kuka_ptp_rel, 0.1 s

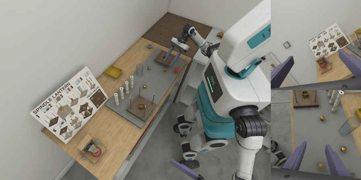R joints -27 46 60 141 -86 102 -19, 293 -345 186, 42 36 -83, 65 -76 0, 54. L joints -11 35 58 116 108 -75 114, 418 418 315, 83 -55 -7, -53 -75 -40, 128. Torso joints 397. Base. Camera 553 500 1012, -1 -58 -82, -100 0 2

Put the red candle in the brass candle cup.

R: PTP_REL {A1 -5.59, A2 -3.40, A3 5.99, A4 0.46, A5 1.96, A6 0.00, A7 -3.67}
L: PTP_REL {A1 -0.02, A2 -0.06, A3 0.01, A4 -0.01, A5 0.01, A6 -0.02, A7 -0.07}
